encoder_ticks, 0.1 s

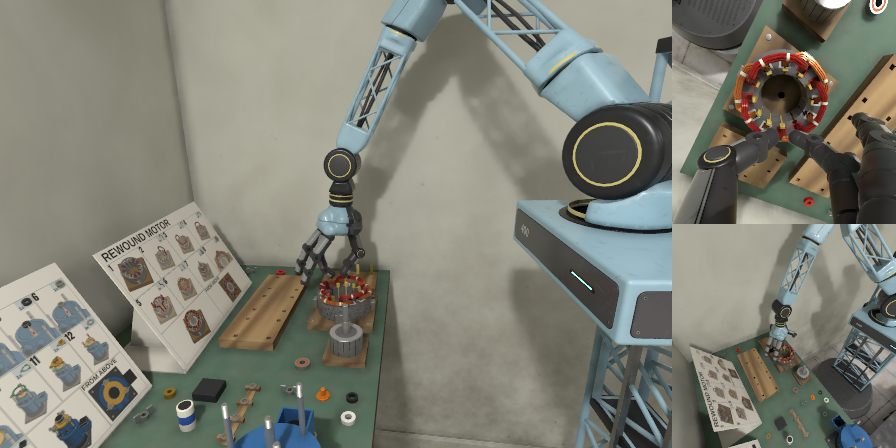R joints 54 43 24 119 -32 21 -32, 542 -305 868, 8 4 -100, 90 43 9, 12, tips 0 -19 175, 30 97 176, 0 16 177, -30 96 175. Torso joints 564. Base. Camera 438 639 1292, 10 -95 -30, -99 -10 -4
2665,2533,2317,3404,1685,2291,1678,12,0,-19,175,30,97,176,0,16,177,-30,96,175,564,0,0,2048

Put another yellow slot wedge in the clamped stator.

2670,2526,2321,3405,1691,2296,1679,13,0,-20,175,30,97,175,0,16,177,-30,96,175,564,0,0,2048
